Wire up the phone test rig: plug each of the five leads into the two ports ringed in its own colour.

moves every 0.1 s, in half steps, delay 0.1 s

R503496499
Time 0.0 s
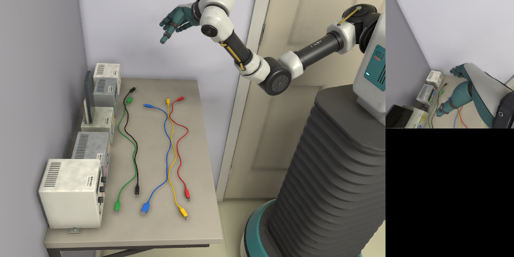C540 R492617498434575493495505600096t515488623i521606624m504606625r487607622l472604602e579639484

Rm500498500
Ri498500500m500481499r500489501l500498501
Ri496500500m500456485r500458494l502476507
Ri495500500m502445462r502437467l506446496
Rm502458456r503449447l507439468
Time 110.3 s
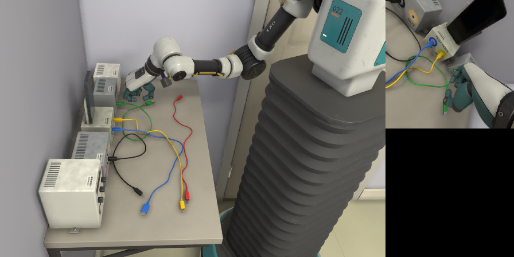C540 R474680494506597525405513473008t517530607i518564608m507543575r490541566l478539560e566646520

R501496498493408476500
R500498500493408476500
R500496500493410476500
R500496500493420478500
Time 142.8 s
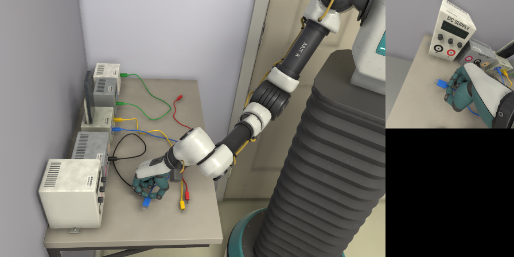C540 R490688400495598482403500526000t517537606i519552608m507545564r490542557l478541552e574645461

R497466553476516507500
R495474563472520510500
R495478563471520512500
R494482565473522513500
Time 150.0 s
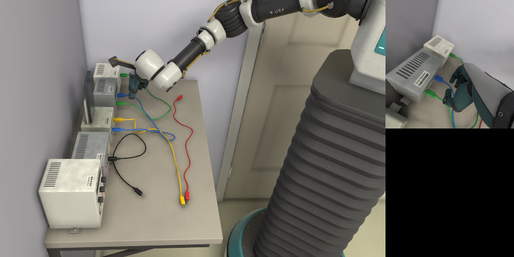C540 R466681504476597497483499599009t518530607i518564607m507543573r490540565l479539558e547608522

R549488438494468515500r500500501l500500501
R544492440493468512500e463404494
R548496437493468512500e478444495
R550496436492468514500e508496511
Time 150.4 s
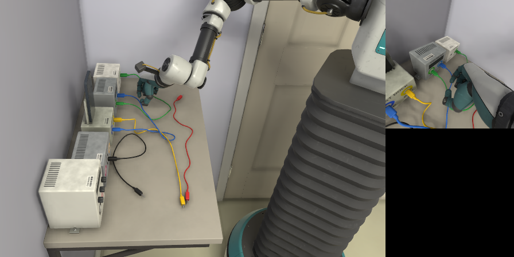C540 R476679491466593486460499592009t518530606i518564608m506543574r490540566l479539559e542588527

R549494438490466515500e527524526
R551492439488464514500e541540533
R551496439488464514500e566570542
R550496436486466513500e579588538
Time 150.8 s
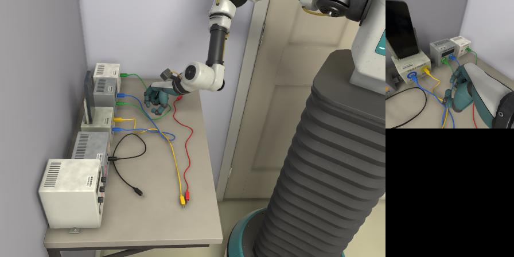C540 R486678477462588472440500580009t518530606i518564608m506543574r490540566l479539559e546591531

R548500435486466513500e578584528
R546500436486466513500
R543502441487468511500
R538500446489472508500
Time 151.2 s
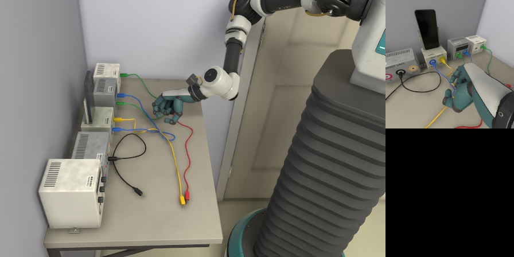C540 R496678464464581455422500562009t518530606i518564608m506543574r490540566l479539559e562608537

R528500461491480504500
R513500480
hold
hold
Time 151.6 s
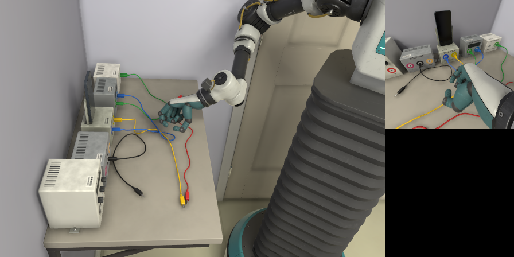C540 R502678456468577445414500551009t518530606i518564608m506543574r490540566l479539559e569615538

hold
hold
hold
R500500496
hold
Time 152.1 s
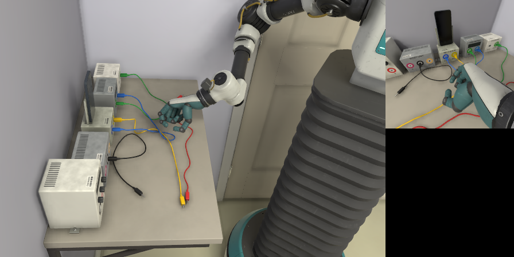C540 R502678456468577445414500551009t518530606i518564608m506543574r490540566l479539559e569614538

hold
hold
B503499502
B512495506
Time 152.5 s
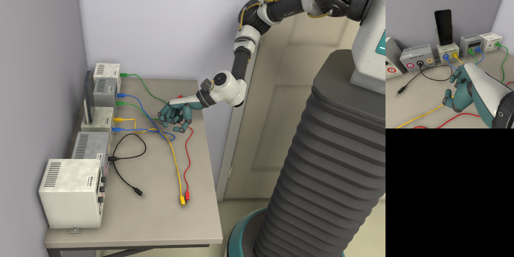C540 R502678455468577445414500551009t518530606i518564608m506543574r490540566l479539559e569615538

B524491512
R494502490 B536487518
B543485522
B544484523
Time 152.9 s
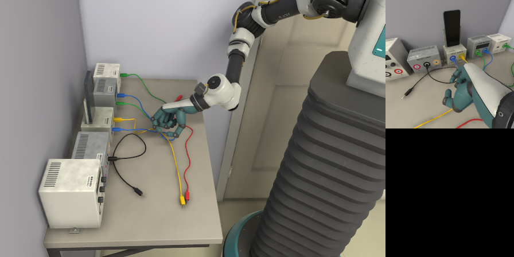C540 R493678442470577443412500547009t518530606i518564608m506543574r490540566l479539559e555617523

B541485522
B533488518
B522492512
hold
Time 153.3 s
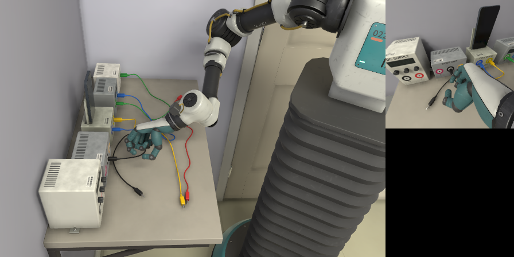C540 R480679422474577442409501542009t518530606i518564608m506543574r490540566l479539559e541616512

hold
hold
hold
hold
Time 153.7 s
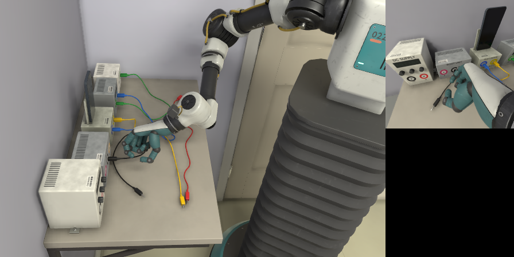C540 R480678421474577442409500541009t518530606i518564608m506543574r490540566l479539559e539615510

hold
hold
hold
hold
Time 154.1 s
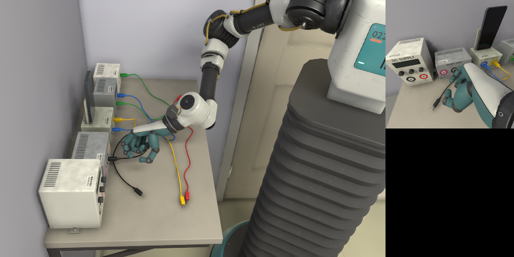C540 R479678420474577442409500541009t518530606i518564608m506543574r490540566l479539559e539616509

R503498495503492499500
R502498492508484498500
R502500488511476497500
R501500485514470496500
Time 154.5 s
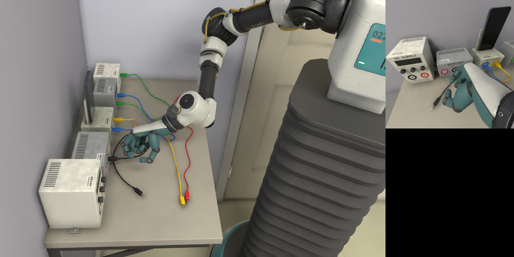C540 R480678420477578442407500536009t518530606i518564608m506543574r490540566l479539559e537613509

R501500485515466497500
R501498485515466497500
R501500485515466497500
R502500483516466500500
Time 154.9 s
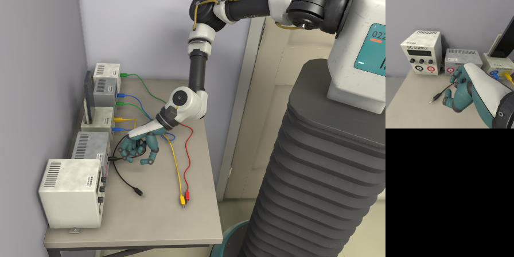C540 R481679418492584447401500514009t518530606i518564608m506543574r490540566l479539559e525600507

R504502484515468501500
R504502488509480500500
hold
hold
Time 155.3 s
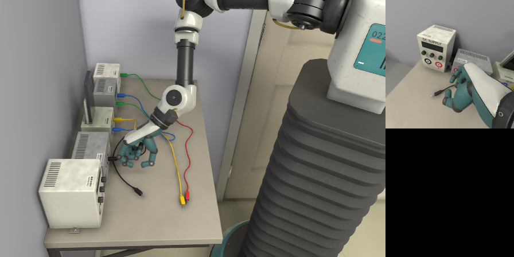C540 R481680415503589455400500493009t518530606i518564608m506543574r490540566l479539559e516589501

hold
hold
R501500494504492500500e504506502
R501502489509484500500e509516505
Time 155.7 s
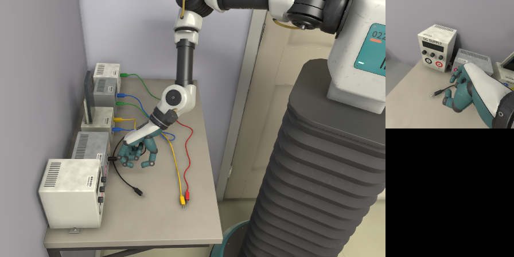C540 R481680416503589455400500493009t518530606i518564608m506543574r490540566l479539559e516589501

R500504487512476502500e518530509
R500504484516472504500e522540510
R499504481516468504500e523546508
R499506481516466504500
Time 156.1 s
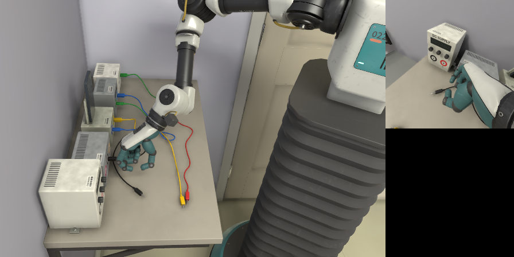C540 R481681414508593463403500478009t518530606i518564608m506543574r490540566l479539559e518594503

R498508483515466506500
R499510486514466508500
R498514487514466508500
R496520491511464508500
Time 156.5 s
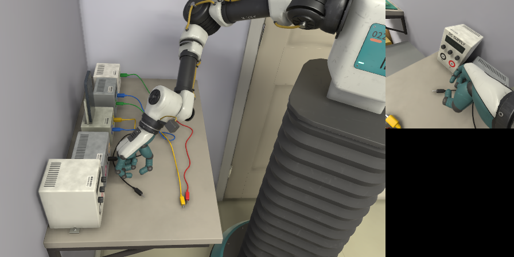C540 R481684411513596476411500455009t518530606i518564608m506543574r490540566l479539559e523603503

R496524495508466507500
R496524500504468505500
R497520501503474504500
R497516501503482504500
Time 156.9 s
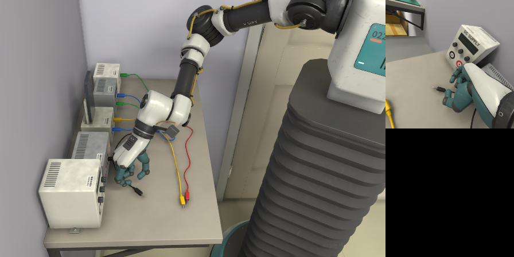C540 R480690410514598485426500433009t518530606i518564608m506543574r490540566l479539559e526611500

R500508500502490501500
R500500500
hold
hold
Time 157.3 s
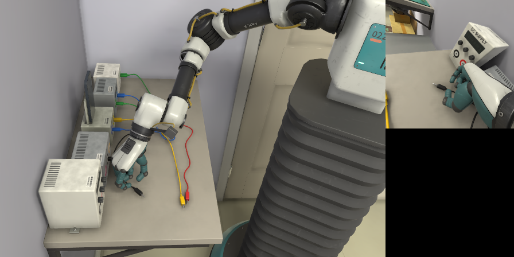C540 R479691411514598487430500428009t518530606i518564608m506543574r490540566l479539559e526612499

hold
hold
hold
R504496500
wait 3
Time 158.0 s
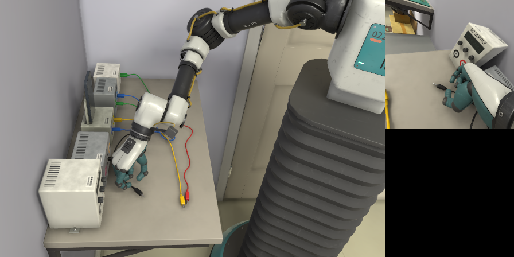C540 R480691411514598487430500428009t518530606i518564608m506543574r490540566l479539559e526612500

R499508502500496500500
R496518503500492500500
R496522503500492500500
R497520501500492500500
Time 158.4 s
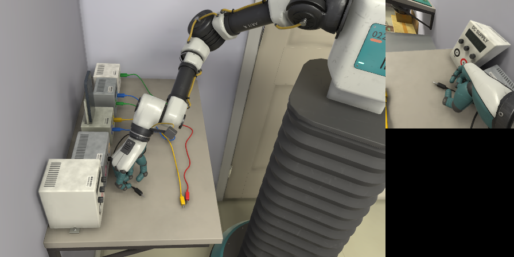C540 R479693411514598487432500427009t518530606i518564608m506543574r490540566l479539559e527614499

R500518500
R503516499
R505512498
R504506497
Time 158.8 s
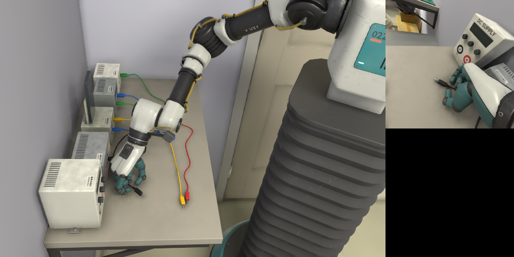C540 R479698412515598487435500424009t518530606i518564608m506543574r490540566l479539559e529618497

R502502496500500500500
R503502499
hold
Rt500500501
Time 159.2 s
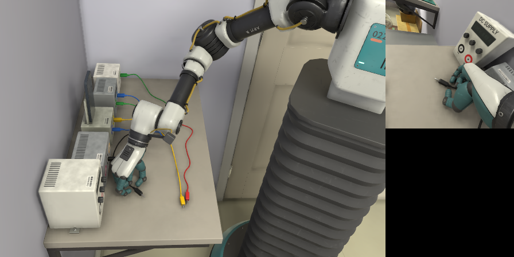C540 R479699412515598487435500424009t518530606i518564608m506543574r490540566l479539559e530619497

Rt500505501i501495501
Ri501495500
Ri501495500
Ri500495500
Ri500495500
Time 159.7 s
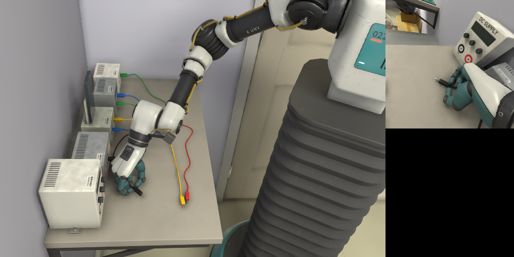C540 R479699412515598487435500424002t518534606i519559608m506543574r490540566l479539559e530619497

R501502498t499502500i500495500
Rt500503500i501495500
hold
Rt500499500i500499500
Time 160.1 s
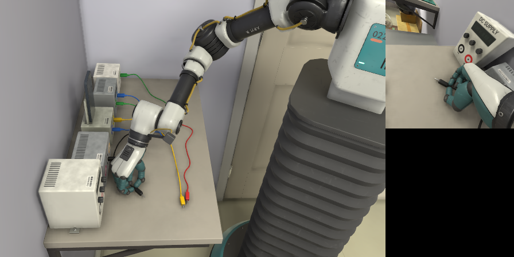C540 R479699411515598487435500424000t518536606i519554608m506543574r490540566l479539559e530619497

Rt500504498i500496498m500500498r500500498l500500499
Rt500507497i501493496m500500497r500500497l501500497
Rt501508497m500500497
Rm500500497r500500497l501501497
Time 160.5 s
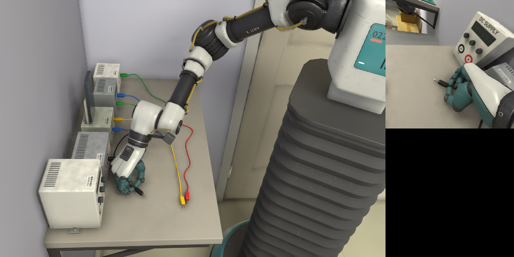C540 R479699411515598487435500424000t518537605i519553607m506543572r490540564l479539558e530620497

R503498499m500500497r500500497l501500498
R503496499i502493496m500500497l500500498
R503494499m500500497r500500497l500500498
R503492499t500505498i500495497m500500497l500500498
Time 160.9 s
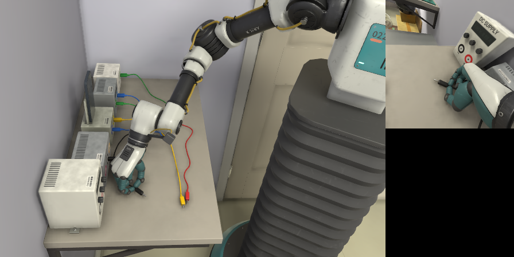C540 R479699411515598487435500424000t518537606i520553607m506544568r490540561l479539555e530619497

R503490499t500503499i497497499m500500497r500501497l500501498
R503486499i498497499m500501498
R501480498l500501499
R501474498i501496498r499501500
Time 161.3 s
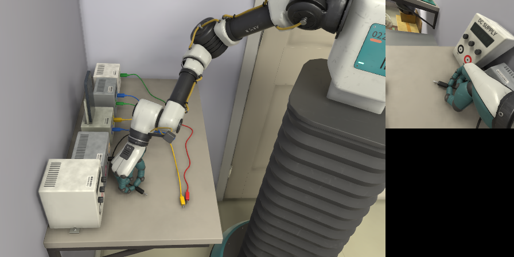C540 R479697412515598487435500424000t517537606i519553608m506544565r491541558l479540552e528616498

R501470498
R501468498
R503478499
R503490499
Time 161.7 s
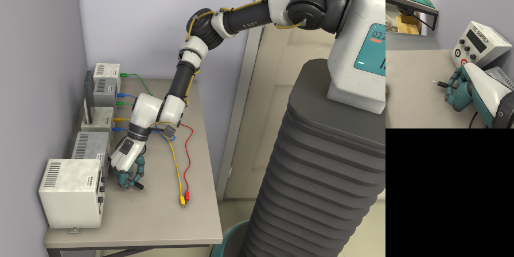C540 R479692412515598487435500424000t517537606i519553608m506545564r490542558l479541552e525611499

hold
hold
hold
R506492497500508500500
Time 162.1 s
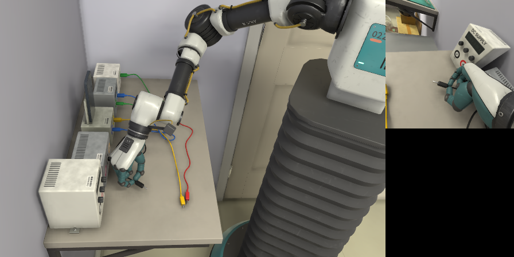C540 R479691412515598487435500424000t517537606i519553608m506545564r490542558l479541552e524609500

R509486491500518500500
R513484489498528499500
R514484487496534498500
R512488486496538498500
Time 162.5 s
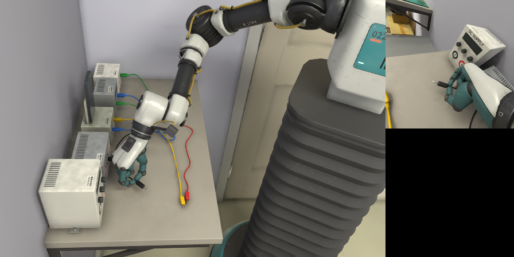C540 R480690410514598485427500432000t517537606i519553608m506545564r490542558l479541552e526611500

R510490485496538498500
R510492485495538497500
R510494485495538497500
R509496484495538497500
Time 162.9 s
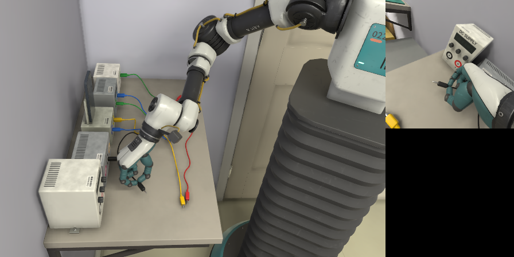C540 R482688408511597479411500455000t517537606i519553608m506545564r490542558l479541552e532619500

R508496486495538497500
R508496486494538499500
R509496484494538499500
R509496484494538499500
